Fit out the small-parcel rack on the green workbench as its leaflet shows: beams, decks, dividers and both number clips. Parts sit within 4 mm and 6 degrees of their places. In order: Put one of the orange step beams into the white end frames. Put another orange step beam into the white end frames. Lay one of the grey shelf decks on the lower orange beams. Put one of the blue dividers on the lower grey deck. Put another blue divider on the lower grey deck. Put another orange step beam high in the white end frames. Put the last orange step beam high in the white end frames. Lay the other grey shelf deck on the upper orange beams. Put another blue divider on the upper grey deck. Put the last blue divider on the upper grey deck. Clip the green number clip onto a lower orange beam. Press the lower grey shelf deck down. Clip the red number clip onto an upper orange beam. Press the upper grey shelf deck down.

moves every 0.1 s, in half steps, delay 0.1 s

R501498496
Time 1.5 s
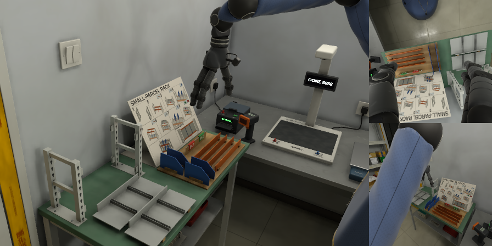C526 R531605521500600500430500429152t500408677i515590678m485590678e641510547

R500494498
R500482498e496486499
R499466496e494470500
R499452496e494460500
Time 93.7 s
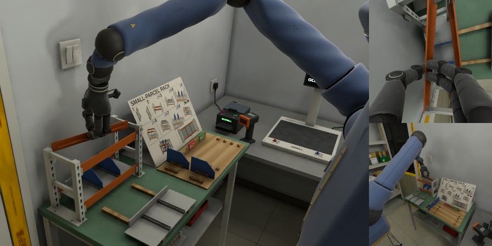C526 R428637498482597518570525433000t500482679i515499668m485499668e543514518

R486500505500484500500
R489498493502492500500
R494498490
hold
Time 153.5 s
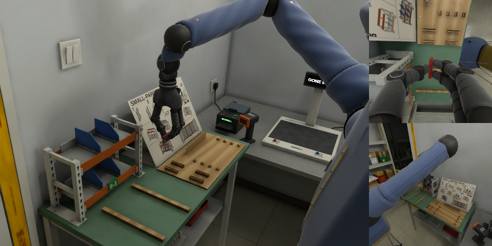C526 R487641509502600500586498449002t500488676i515513677m485512678e574524560

R420488409e415502435
R417490413e416506431
R416494425e423508431
R413496445e432510435
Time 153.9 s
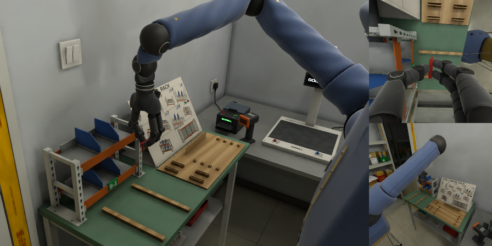C526 R469639490503600499586498449002t500488676i515513677m485512678e555523544

R419498471
R426500498
R439500513
R457500516
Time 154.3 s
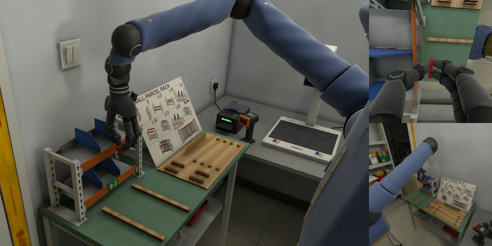C526 R452639486503600499586497449002t500488676i515513677m485512678e545526534

R477498511
R491498504
hold
hold
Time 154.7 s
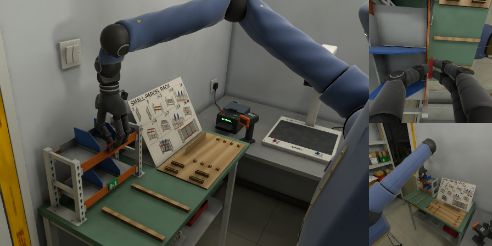C526 R447639488502600499586498449002t500488676i515513677m485512678e543527532

hold
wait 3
R499498498
R494498500
R491498502500498500500
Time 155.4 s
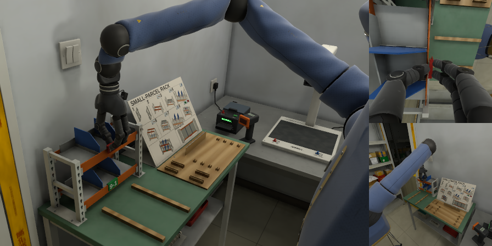C526 R446639488502600499586498449002t500488676i515513677m485512678e543527532

R491498502
R493500502
R496504499
R499508498
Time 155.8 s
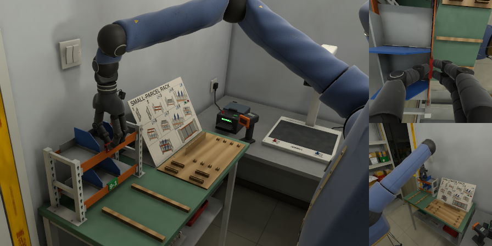C526 R445640489502600499587498450002t500488676i515513677m485512678e542527531

R499510498
R500510498
R500510498
hold
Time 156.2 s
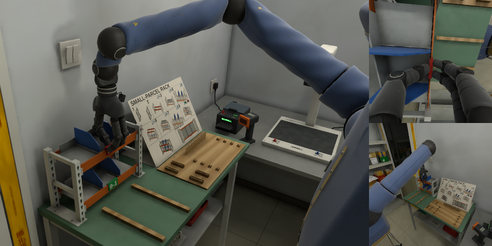C526 R445642489502600499587498450002t500488675i515513677m485513678e542529532

Rt500523488i500481491m500478490
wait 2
Rt500513494i500489496m500488495
R500498498t500501500i500499500m500499500
R500496498t500499500i500501500m500501500
R500494498t500498500i500502500m500502500
Rt500497499i500503499m500503499
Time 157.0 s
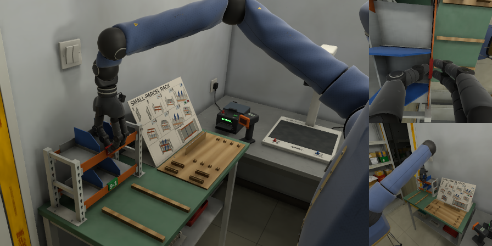C526 R445642489502600499587498450007t500486676i515515678m485515678e542529532

Rt500495500i500504500m500505500
R501496496t500495500i500505500
Rt500496501i500503501m500503500
R501494496t500495501i500504501m500504500
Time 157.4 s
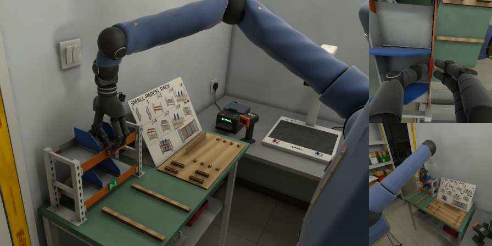C526 R444641489502600499587498450016t500481676i515520678m485519678e542529532

R500484498t500487501i500511501m500512500
R503470497t500484500i500515500m500515500e504484493
R512458493501500502500t500487500e515476498
R526452486503500505500m500507500e525472508
